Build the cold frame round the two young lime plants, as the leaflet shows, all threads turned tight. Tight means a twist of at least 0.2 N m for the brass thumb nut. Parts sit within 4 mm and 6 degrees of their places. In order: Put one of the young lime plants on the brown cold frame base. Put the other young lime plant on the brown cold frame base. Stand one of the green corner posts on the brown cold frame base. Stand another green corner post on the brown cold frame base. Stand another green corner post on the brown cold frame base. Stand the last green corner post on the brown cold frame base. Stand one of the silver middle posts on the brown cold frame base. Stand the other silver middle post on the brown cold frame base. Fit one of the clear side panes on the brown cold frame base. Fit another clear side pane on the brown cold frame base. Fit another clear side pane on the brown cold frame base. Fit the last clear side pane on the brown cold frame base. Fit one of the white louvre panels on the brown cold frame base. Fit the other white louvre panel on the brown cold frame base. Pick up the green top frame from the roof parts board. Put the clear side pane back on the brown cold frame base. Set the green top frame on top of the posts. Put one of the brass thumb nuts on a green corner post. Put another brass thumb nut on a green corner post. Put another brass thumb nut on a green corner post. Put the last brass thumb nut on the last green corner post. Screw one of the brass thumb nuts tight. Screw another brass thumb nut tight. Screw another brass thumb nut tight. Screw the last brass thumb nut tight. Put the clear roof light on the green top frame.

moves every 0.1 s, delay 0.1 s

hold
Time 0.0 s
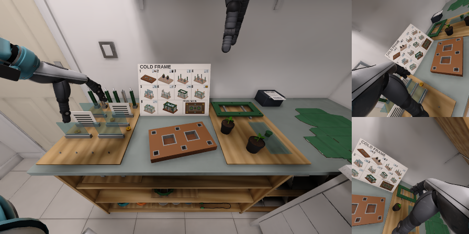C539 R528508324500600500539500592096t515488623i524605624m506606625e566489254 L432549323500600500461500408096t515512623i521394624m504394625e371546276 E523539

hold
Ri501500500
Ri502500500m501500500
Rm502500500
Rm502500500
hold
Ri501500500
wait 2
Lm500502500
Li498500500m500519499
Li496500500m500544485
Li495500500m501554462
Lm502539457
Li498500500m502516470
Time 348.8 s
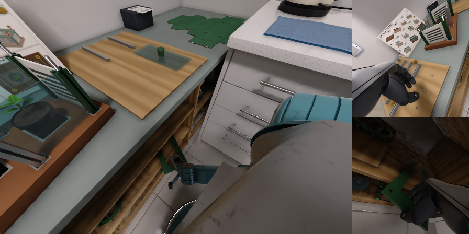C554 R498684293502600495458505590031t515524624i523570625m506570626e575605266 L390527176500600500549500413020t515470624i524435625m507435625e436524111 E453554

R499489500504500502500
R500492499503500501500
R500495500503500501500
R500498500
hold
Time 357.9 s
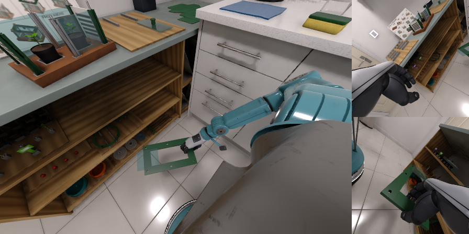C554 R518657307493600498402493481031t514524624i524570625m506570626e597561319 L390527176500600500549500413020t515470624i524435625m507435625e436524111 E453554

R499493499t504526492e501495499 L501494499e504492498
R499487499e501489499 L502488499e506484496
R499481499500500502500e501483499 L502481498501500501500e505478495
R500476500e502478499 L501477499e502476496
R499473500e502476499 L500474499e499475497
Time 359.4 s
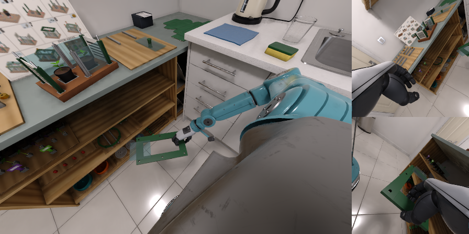C554 R507656318492600498402492481031t515524624i524570625m506570626e588562326 L380526185499600501549501413020t515470624i524435625m507435625e424521118 E453554

R500477499e502480496 L499479501e498478499
R500479498e502482495 L499480501e498480499
R499478499e502482495 L499479501e497480500
R500478499e502482495 L499479500e497480500
R500481499e502484494 L500482501e499480499
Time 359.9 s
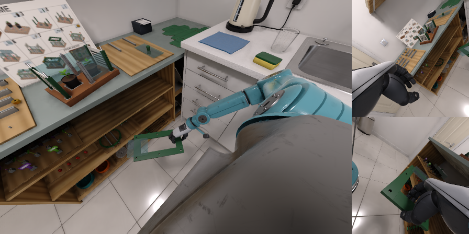C554 R502657322492600498402492481031t515524624i524570625m506570626e584564328 L375527190499600501549501413020t515470624i524435625m507435625e418522123 E453554

R500486499e501488493 L499487501500500500500e502479497
R500492499499500500500e500494494 L499493501e502485498
Rt501526492e501499497 Le501493499
R499499499 L499500501500500500500
L500499500
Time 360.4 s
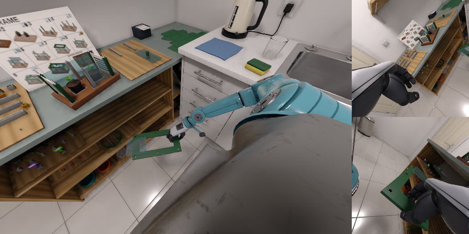C554 R499660325493600497402493481031t515524624i524570625m506570626e581569328 L371530194499600500549501413020t515470624i524435625m507435625e415524125 E453554

hold
hold
R499495500 L499501504501500500500t500502500i500498500m500498500
R499491500 L497503509502500501500t500505500i500496500m500495500
R497485501 L495505516505501502500
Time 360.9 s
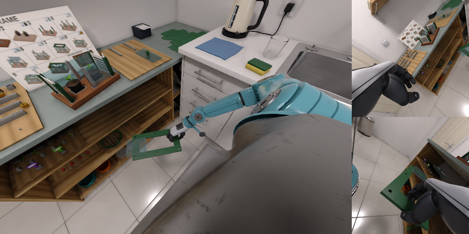C554 R499659325493600497402493481031t515524624i524570625m506570626e581569328 L371530194499600501549501413021t515471624i524435625m507435625e415524125 E453554

R496479502499500501500 L492506522508501503500
R496473503 L490508529510501504500
R495468504499500502500 L488510534512502505500
R495465505 L488512539514502506500
R494462505498499501500 L486513542515502506500
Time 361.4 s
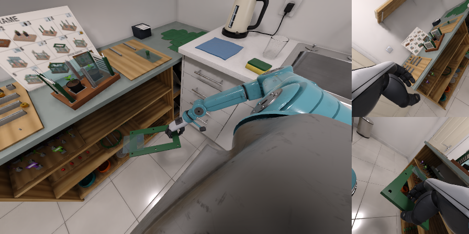C554 R498648327493600496402492481031t514524624i524570625m506570626e584562330 L366534208494599515547516413030t515475624i524431625m507430625e412526127 E453554

R493460505498499501500 L486514545516502506500
R493459505 L485515547517502507500
R493459506499500502500 L486516548518502507500
R493459506 L487516547518503507500
R493462506 L488515545518503508500
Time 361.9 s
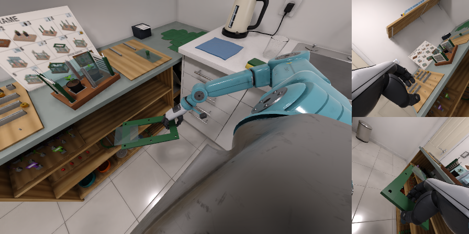C554 R494627330492600495402491480031t514524624i524570625m506570626e586551333 L358541233485589542541545420030t515475624i524431625m507430625e406531132 E453554

R493464506499499501500 L489514543518502507500
R494465506 L491513539517502507500
R494466506 L493513534516502506500
R495466507 L496510527514501506500
R495466507499499501500 L500508523513501505500
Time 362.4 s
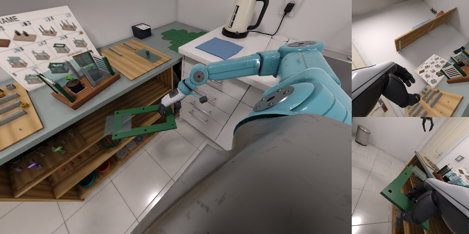C554 R492610333492599494403491479031t514524624i524570625m506570626e587545333 L353547254478572566531569435030t515475624i524431625m507430625e398541141 E453554

R495466509 L505506519512502505500
R494466509500499501500 L508506516511502505500
R494467509500499501500t504526492i498485496 L512505515510501505500
R494469509 L517505516510501504500
R494473509499499501500 L521505517511501504500
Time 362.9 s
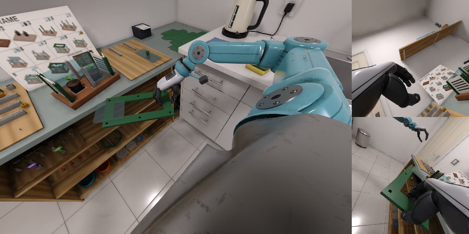C554 R489592337492599494403491478031t514524624i524570625m506570626e585543334 L355551265475554580522584451030t515475624i524431625m507430625e397559149 E453554

R494475508 L525505519511501504500
R493478508 L528505521511501505500
R493480508 L531504522511501505500
R492480508 L533504522511501504500
R492480508 L535505523511501504500
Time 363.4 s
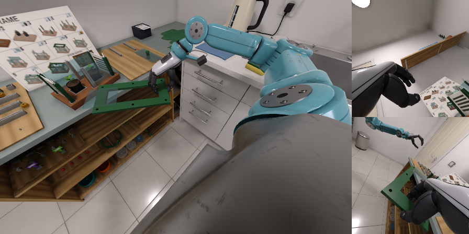C554 R485578342492599493403491477031t516524624i523570625m506570626e580547337 L370553277473533590514594470030t515475624i524431625m507430625e406585162 E453554

R492481509e485502507 L536505523510502504500
R491482509t501526492e484501507 L536504523510502504500
R491482509 L537504523509502504500
R492482509 L536504522509501504500
R492483509 L535504521509501503500
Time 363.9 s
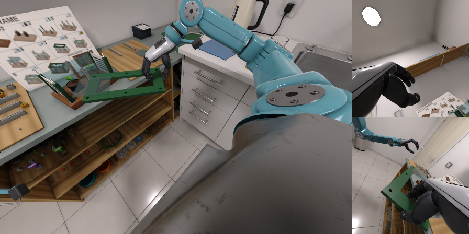C554 R481569347492599493403491477031t515524624i523570625m506570626e571549341 L389555289474514595506599487030t515475624i524431625m507430625e422602178 E453554

R491484508 L534504521508501503500
R492486508 L533503519507501503500
R493487507 L531503517506501503500
R493488506 L528502516506502502500
R493489506 L524502514505502502500
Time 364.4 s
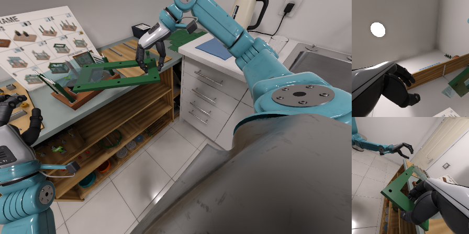C554 R477561351492599493403491477031t515524624i523570625m506570626e563549344 L407556300475499597501600501030t515475624i524431625m507430625e436608190 E453554

R495491505 L520502512504501502500
R496492504 L516501509503500501500
R498495503 L512500506502500501500
R498497502 L508501504502501501500
R499498501 L503501502501501500500
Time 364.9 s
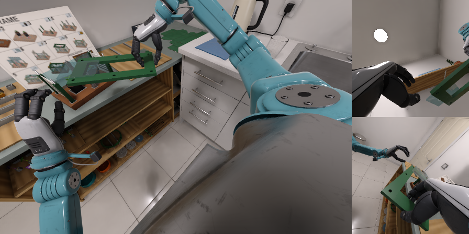C554 R474557354492599493403491477031t515524624i523570625m506570626e558548345 L417556305476491597498600508030t515475624i524431625m507430625e443609196 E453554

hold
R500499500
hold
hold
B502497500
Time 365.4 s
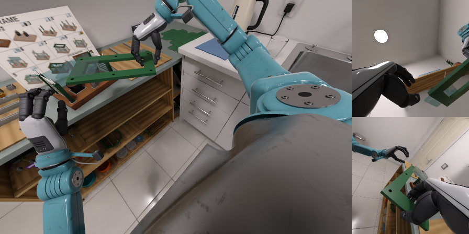C554 R474557354492599493403490477031t515524624i523570625m506570626e558548346 L418556306477490597498600509030t515475624i524431625m507430625e443609196 E453554

B505491502
B509482504
L501500502 B513473505
B518464507
B522457508
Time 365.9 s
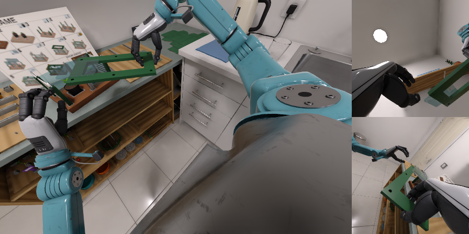C554 R474557354492599493403491477031t515524624i523570625m506570626e558548346 L418556306477490597498600509030t515475624i524431625m507430625e443609197 E453554

B525451510
B528446511
B530442511
B530441511
B530441512
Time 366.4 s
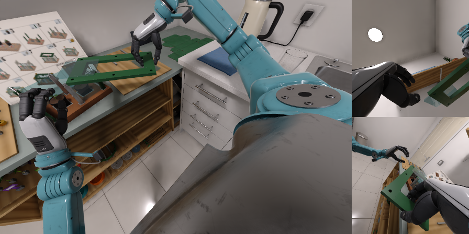C554 R474557354492599493403491477031t515524624i523570625m506570626e558548346 L418556306477490597498600509030t515475624i524431625m507430625e443609197 E453554

B529442512
B528445511
B526450509
B523455508
B519462508
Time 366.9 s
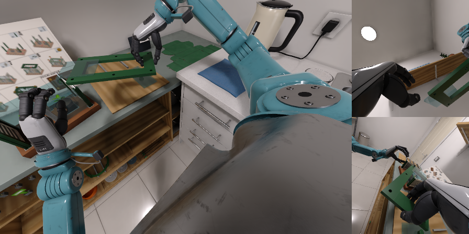C554 R474557354492599493403490477031t515524624i523570625m506570626e558548345 L418556306477491597498600509030t515475624i524431625m507430625e443609196 E453554

Rt501526493 B515470507
B511479504
B506488502
hold
hold
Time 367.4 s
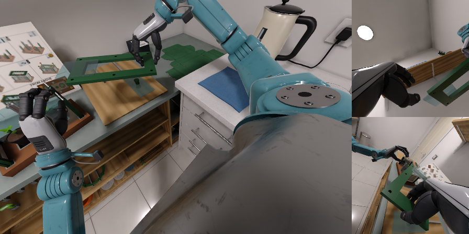C554 R474557354492599493403490477031t514524624i523570625m506570626e558548345 L418556306477491597498600509030t515475624i524431625m507430625e443609196 E453554

hold
hold
hold
hold
E501500
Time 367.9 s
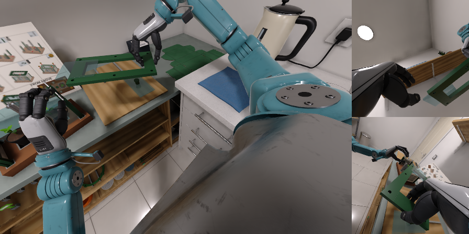C554 R474557354492599493403490477031t514524625i523570625m506570626e558548346 L418556306477491597498600509030t515475624i524431625m507430625e443609196 E453554

E514490
E540469
E574443
E603421
Rt503527492 E620408
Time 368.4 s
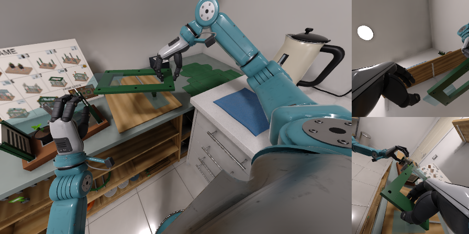C546 R499560354491599495401490497031t514524625i523570625m506570626e579551330 L434559318496491599500600509030t515475624i524431625m507430625e437612206 E465545

E620408
E602421
E570446
hold
hold
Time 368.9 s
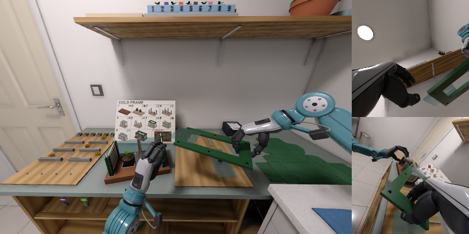C522 R564569333489599501413490549031t514524624i523570625m506570626e620561270 L490569336549491587505600508030t515475624i524431625m507430625e434622238 E496521

hold
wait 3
Lt500499500
L502500503t500498500m500501500
L504500507501500500500t501493499i500503500m500503499
L506499512501500501500t500499500i499500500m500501500
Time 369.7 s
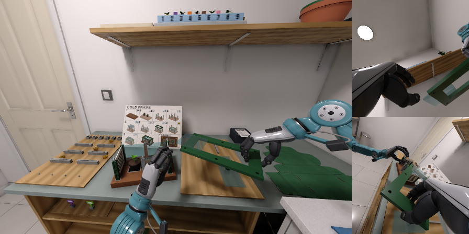C520 R567570331489599501415490552031t514524624i523570625m506570626e621561266 L494569336551490585505600508029t515475624i524431625m507430625e435622241 E498520

L508499516501501501500t500494499i499503500m500503500
Rt504527492 L509499517501501501500t500503500i500500501m500500501
L510500517501500501500i501500500
L509499516t500504501
L508499515
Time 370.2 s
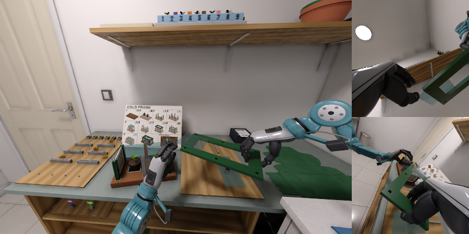C520 R567570331489599501415491552031t515524625i523570625m506570626e621561266 L498569344552489585504599510025t515472624i524433626m507433625e437620249 E498520

L508498514
L509498514
L508498513
L507498511
L505499508
